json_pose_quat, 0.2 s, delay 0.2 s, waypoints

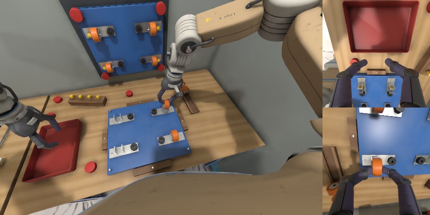R 429 -133 108, 0 14 -99, 1 99 14, 17, tips 0 -15 144, 0 19 146. L 349 321 139, 0 0 -100, 100 5 0, 42, tips 0 30 146, 0 -29 147. Base. Camera 92 -16 553, 56 -14 -81, -25 -97 0
{"right": {"position": [0.429, -0.133, 0.108], "rotation": [0.001, -0.003, -0.997, -0.071], "gripper": 0.017, "thumb": [0.000, -0.015, 0.144], "index": [0.000, 0.019, 0.146]}, "left": {"position": [0.349, 0.321, 0.139], "rotation": [0.001, 0.688, 0.725, -0.001], "gripper": 0.042, "thumb": [0.000, 0.030, 0.146], "index": [0.000, -0.029, 0.147]}, "base": [0.000, 0.000, 0.000]}

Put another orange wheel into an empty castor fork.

{"right": {"position": [0.429, -0.133, 0.104], "rotation": [0.000, -0.003, -0.998, -0.058], "gripper": 0.003, "thumb": [0.000, 0.024, 0.117], "index": [0.000, -0.037, 0.096]}, "left": {"position": [0.349, 0.320, 0.140], "rotation": [0.001, 0.688, 0.725, 0.000], "thumb": [0.000, 0.030, 0.145], "index": [0.000, -0.030, 0.147]}}
